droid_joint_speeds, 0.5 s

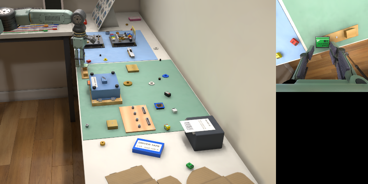R joints -56 102 93 70 78 91 5, 810 221 825, 0 0 -100, -32 -95 0, 49. Torso joints 568. Base. Camera 771 -1515 1578, 18 86 -48, 98 -19 2

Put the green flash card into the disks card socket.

[0.00, -0.01, 0.01, 0.01, 0.01, -0.01, 0.00, 0.59, 0.000, 0.000, 0.000, 0.000]
